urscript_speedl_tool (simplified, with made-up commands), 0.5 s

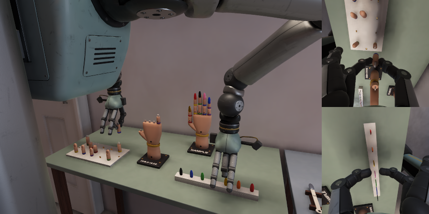R 196 405 583, -4 100 -8, -44 -9 -90, 16, tips 0 -18 129, 23 103 129, 0 16 131, -23 103 129. L -212 326 874, 0 100 0, 44 0 90, 10, tips 0 15 144, 23 -81 144, 0 -13 146, -23 -84 142. Base. Camera 473, -1 27 96, 100 5 0

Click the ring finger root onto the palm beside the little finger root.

right: speedl(in_tool([0.000, 0.000, 0.000, 0.00, 0.00, 0.00]), a=5)
right: rq_move(224)
right: set_thumb([0.000, 0.000, 0.000])
right: set_index([0.000, 0.000, 0.000])
right: set_middle([0.000, 0.000, 0.000])
right: set_ring([0.000, 0.000, 0.000])
left: speedl(in_tool([-0.169, 0.008, -0.141, 0.01, 0.00, 0.02]), a=5)
left: rq_move(255)
left: set_thumb([0.000, 0.000, 0.000])
left: set_index([0.000, 0.007, 0.002])
left: set_middle([0.000, 0.000, 0.000])
left: set_ring([0.000, 0.009, 0.002])
set_base([0.000, 0.000, 0.000])
